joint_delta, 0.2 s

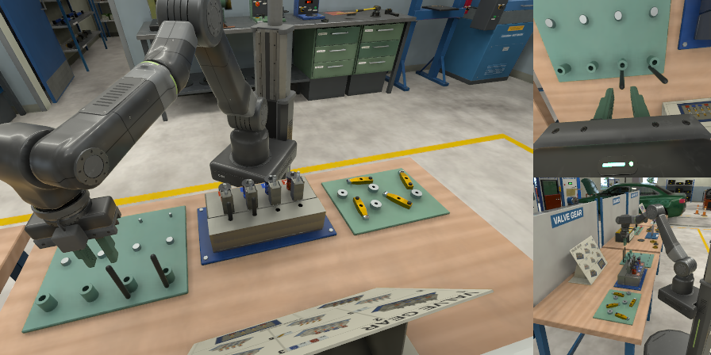R joints -9 47 52 0 81 -30, 691 39 148, 0 0 -100, -64 77 0, 27. Torso joints 425. Base. Camera 819 437 561, -70 -34 -63, -43 90 -1

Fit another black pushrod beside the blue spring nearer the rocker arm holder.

R500507512500481500500 B500500500
